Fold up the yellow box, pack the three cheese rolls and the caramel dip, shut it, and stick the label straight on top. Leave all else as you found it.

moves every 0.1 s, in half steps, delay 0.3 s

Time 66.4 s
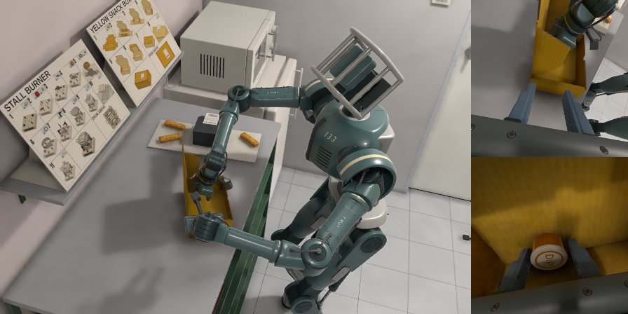C541 R475828561466594494517500401055e514756634 L485788509490564576599496516040e564765456

R503472499
R505440498
R517410495
R533402497501502498497
R544412527500504500500
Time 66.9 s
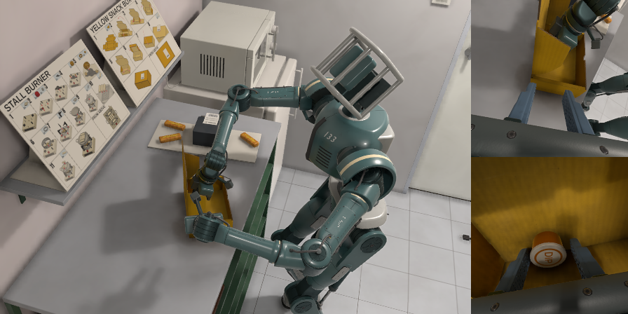C541 R475824561466594494517500401060e514755634 L485788509490564576599496516040e564765456

R549436563500508500497
R545472598500510500500
R539494614501512498500e530484605
R523506623501516498500
R505506625501518498500
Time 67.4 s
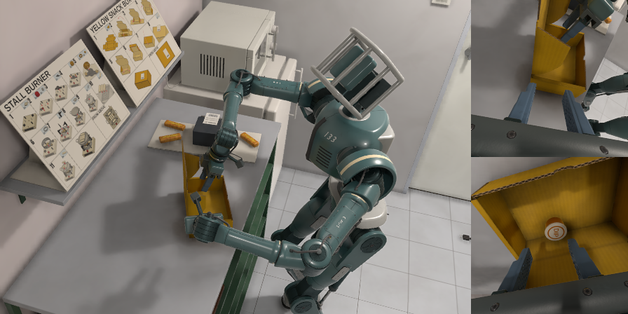C541 R485804568466594495513500401054e515743642 L485788509490564576599496516040e564765456

R480504625501520498500
R460502620500520500500
R445500614500522500500
R440498612500522500500
R438496611503522499500
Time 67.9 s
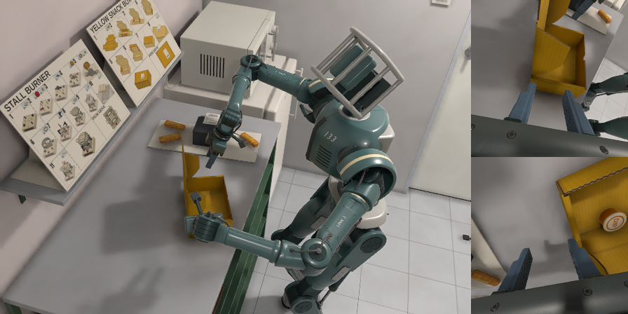C541 R487804597466594499500500400054e525742669 L485788509490564576599496516040e564765456

R438496611502522501500e529500532
R440500612500520500500e526496527
R442506613500520500500
R445514610502516501500
R447522610502512501500
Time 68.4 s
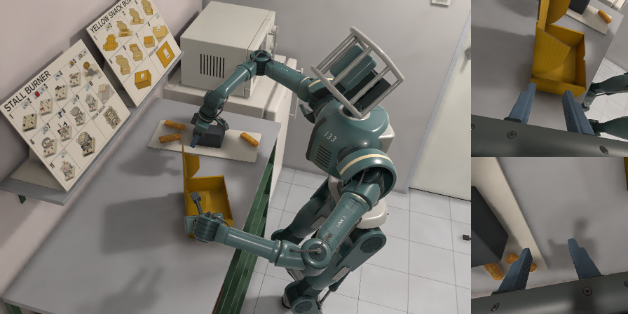C541 R470803629467594507479500402054e535743682 L485788509490564576599496516040e564765456

R451530610500510500500
R456534609499508502500
R456536608501506503500
R458536604502506501500
R464530587
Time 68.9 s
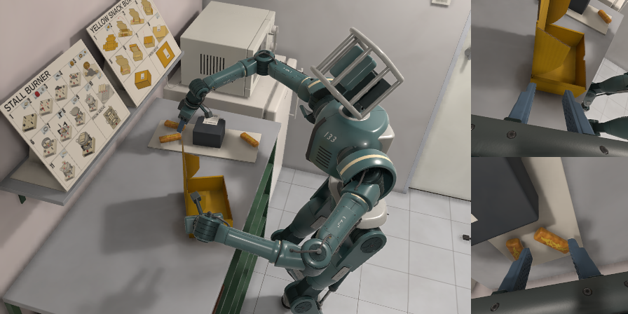C541 R458808655468594511468500405054e539746687 L485788509490564576599496516040e564765456

R473522567499504502500
R485510535
R494504511
R498500499
hold
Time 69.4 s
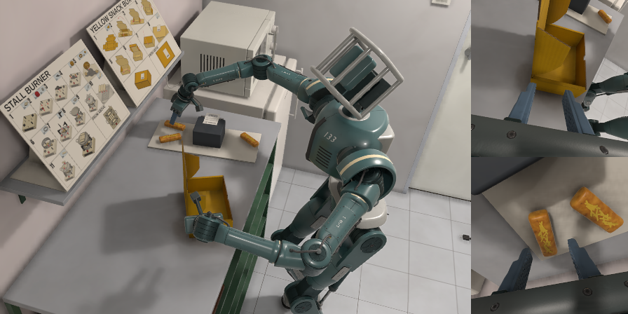C541 R448817680468594512463499407054e538750685 L485788509490564576599496516040e564765456

R500504500500500500497
R502524501
R502546501
R502552501
R500540500
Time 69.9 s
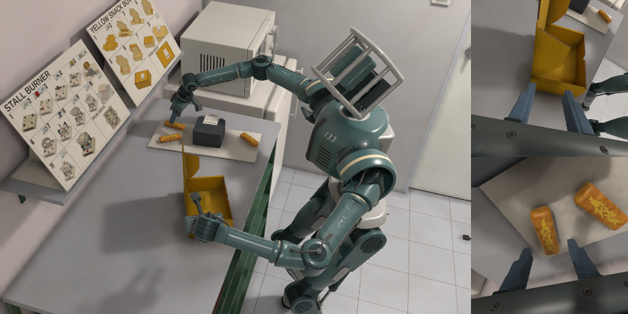C541 R447817681468594512463499407051e538751685 L485788509490564576599496516040e564765456

R500522500
hold
R500500500
R500500500500500500476
hold
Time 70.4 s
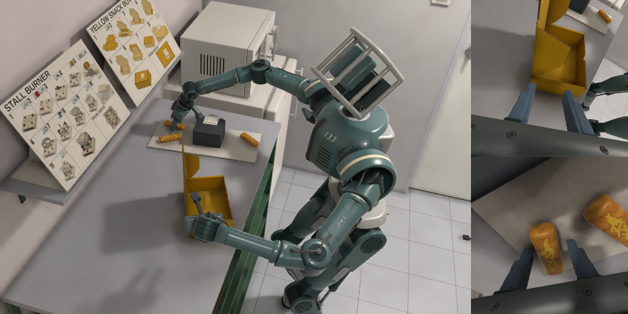C541 R447827681468594512463499407051e537755684 L485788509490564576599496516040e564765456

hold
hold
hold
hold
R500500500500500500497
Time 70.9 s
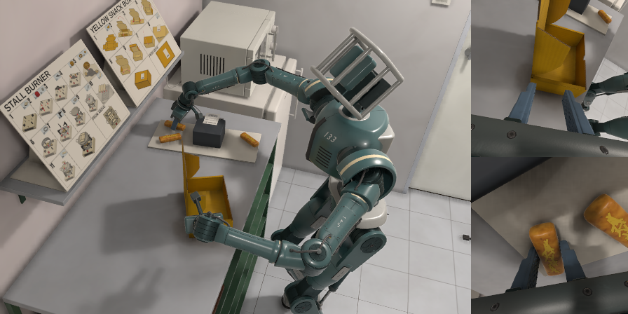C541 R447827681468594512463499407030e537755684 L485788509490564576599496516040e564765456

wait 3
R500498500
R500484500
R500470500e505478504
R500474500e503482503
hold
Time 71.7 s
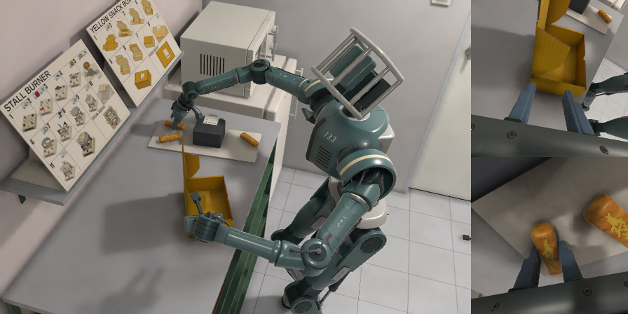C541 R447827681468594512463500407027e537755684 L485788509490564576599496516040e564765456

hold
hold
hold
R500484500
R500472500
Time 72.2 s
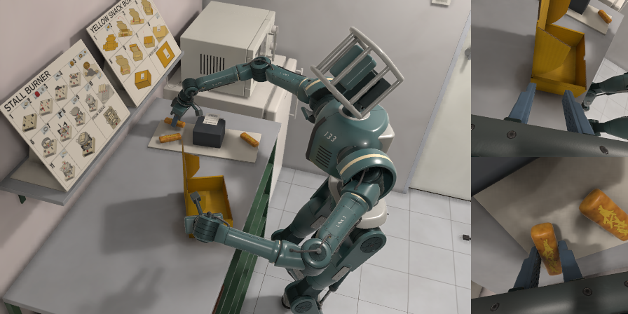C541 R447823681468594512463499407027e537752684 L485788509490564576599496516040e564765456

R500474500
hold
hold
hold
R507482475500498500500
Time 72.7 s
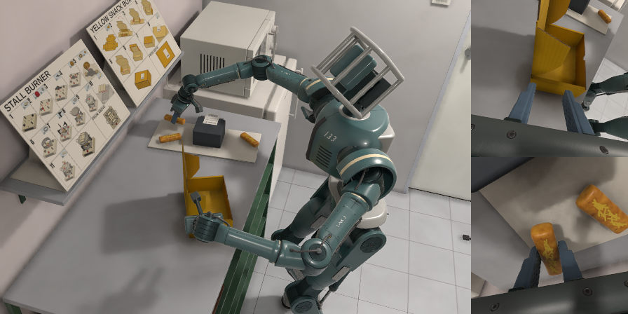C541 R447819681468594512463499407027e538751685 L485788509490564576599496516040e564765456

R514462450
R522444423500496500500
R529440408501494498500
R538448397500490500500
R546464391500486500500
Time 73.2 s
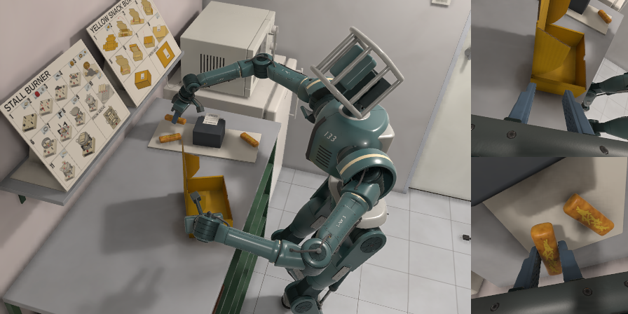C541 R449814674468594512464500407027e538749686 L485788509490564576599496516040e564765456

R555482386500484500500
R559494385500482500500e494488493
R560500388501482498500
R563502387499480497500
R562504389498480499500
